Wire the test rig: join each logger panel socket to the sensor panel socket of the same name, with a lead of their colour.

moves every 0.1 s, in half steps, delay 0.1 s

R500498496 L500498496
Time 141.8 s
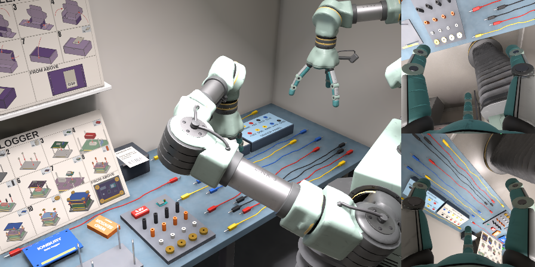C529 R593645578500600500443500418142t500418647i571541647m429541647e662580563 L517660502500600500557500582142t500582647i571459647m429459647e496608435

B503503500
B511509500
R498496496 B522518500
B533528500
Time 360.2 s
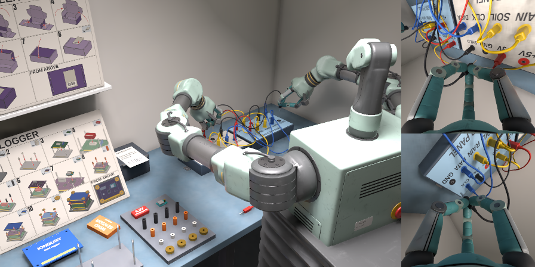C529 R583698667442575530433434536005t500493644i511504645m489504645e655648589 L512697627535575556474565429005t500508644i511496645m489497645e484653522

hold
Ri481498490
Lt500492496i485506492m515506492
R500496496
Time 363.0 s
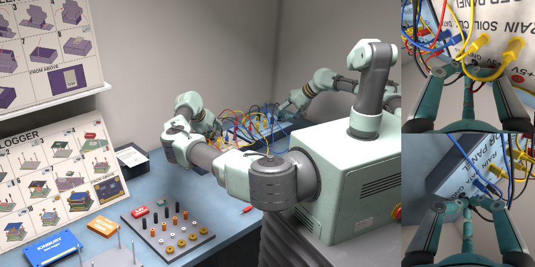C529 R582709666444577531432436536005t500493643i511505645m489505644e653654589 L512709627534576555473564428003t500505643i512496645m489495645e487661523

hold
hold
hold
R499500494t500507497i472491480m528490480 L502502497t500488492i475511483m524513483
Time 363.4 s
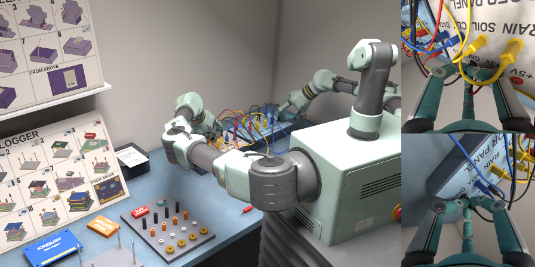C529 R582710666444577531432436536005t500493644i511505645m489506644e653655589 L512710627534576555473564428003t500505643i512496645m489495645e488661523

R497496493t500509496i475489482m526488482 L502496497t500484489i471514478m529515477
R497496493t500503499i490497495m510496495 Lt500490493i478510485m522511484
Rt500498500i501501500m499501500 Lt500503500i492501496m508503496
Rt500497500i502502500m498502500 Lt500512504i503495501m497496501
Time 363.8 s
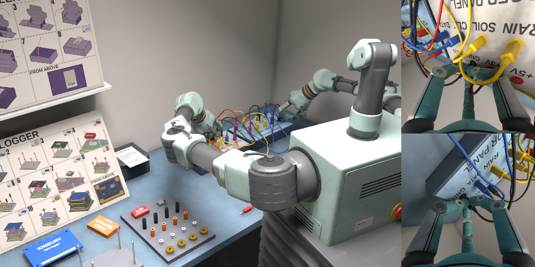C529 R582710666444577530432436536005t500494644i511504644m488505644e653655589 L512710627534577554473563428002t500505643i511497645m489496645e488661523

Rt500496500i503502500m498503500 Lt500514505i505493502m495494502
Ri502502500m499502500 Lt500514504i505493502m495494501
Lt500505501i504494501m496495501
Rt500499500i500501500m500501500 Li501499501m499499501
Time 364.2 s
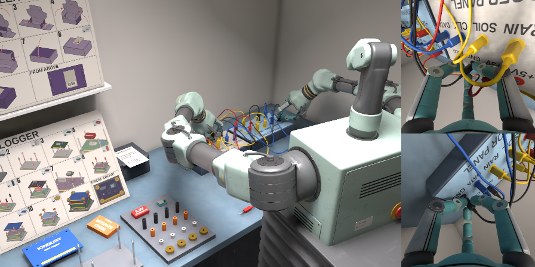C529 R582710666444577530432436536012t500490644i514506645m485507645e653655589 L512710627534577554473563428021t500519647i516491646m485491646e488661523

R499492494i499500500 L499492494t500498500m500501500
R500480496 L499482494502500501500m501501500e501486503
R499468497 L500470496504500505500i499501500
R501466498 L499468497503500507500
